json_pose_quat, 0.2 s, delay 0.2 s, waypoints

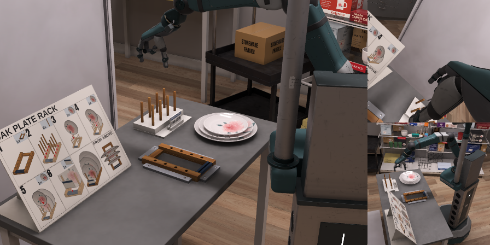R 281 594 328, -1 1 -100, 39 92 0, 55, tips 15 -3 125, 15 90 124, 6 44 74. Base. Camera -1357 308 939, 89 10 -45, 11 -99 0
{"arm": {"position": [0.281, 0.594, 0.328], "rotation": [0.006, -0.198, -0.980, -0.004], "gripper": 0.055, "thumb": [0.015, -0.003, 0.125], "index": [0.015, 0.090, 0.124], "middle": [0.006, 0.044, 0.074]}, "base": [0.000, 0.000, 0.000]}

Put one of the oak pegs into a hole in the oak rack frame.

{"arm": {"position": [0.337, 0.611, 0.243], "rotation": [0.012, -0.227, -0.974, -0.014], "gripper": 0.032, "thumb": [0.015, 0.014, 0.109], "index": [0.016, 0.072, 0.107]}}
